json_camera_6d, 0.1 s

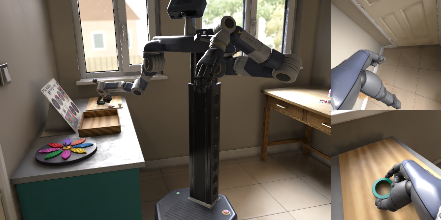R -499 -65 2116, -52 64 56, 55 -25 80, 36, tips 15 12 125, 15 81 125, 6 44 74, -10 40 66, -21 39 59. L 148 -89 1000, 4 96 28, 61 -24 75, 96, tips 15 12 123, 21 -106 124, 4 -106 125, -13 -107 122, -28 -104 102. Base. Camera 547, -4 -96 -28
{"right": {"position": [-0.499, -0.065, 2.116], "rotation": [-0.651, -0.725, 0.224, 0.551, -0.249, 0.797], "gripper": 0.036, "thumb": [0.015, 0.012, 0.125], "index": [0.015, 0.081, 0.125], "middle": [0.006, 0.044, 0.074], "ring": [-0.010, 0.040, 0.066], "little": [-0.021, 0.039, 0.059]}, "left": {"position": [0.148, -0.089, 1.000], "rotation": [-0.791, -0.146, 0.595, 0.611, -0.245, 0.752], "gripper": 0.096, "thumb": [0.015, 0.012, 0.123], "index": [0.021, -0.106, 0.124], "middle": [0.004, -0.106, 0.125], "ring": [-0.013, -0.107, 0.122], "little": [-0.028, -0.104, 0.102]}, "base": [0.000, 0.000, 0.000]}

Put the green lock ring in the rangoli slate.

{"right": {"position": [-0.499, -0.064, 2.116], "rotation": [-0.652, -0.724, 0.225, 0.551, -0.249, 0.796], "gripper": 0.021, "thumb": [0.016, 0.018, 0.124], "index": [0.016, 0.071, 0.124], "middle": [0.006, 0.044, 0.071], "ring": [-0.010, 0.040, 0.063], "little": [-0.021, 0.039, 0.056]}, "left": {"position": [0.148, -0.089, 1.000], "rotation": [-0.791, -0.148, 0.594, 0.611, -0.245, 0.752], "gripper": 0.096, "thumb": [0.015, 0.012, 0.123], "index": [0.021, -0.106, 0.124], "middle": [0.004, -0.106, 0.125], "ring": [-0.013, -0.107, 0.122], "little": [-0.028, -0.104, 0.102]}, "base": [0.000, 0.000, 0.000]}
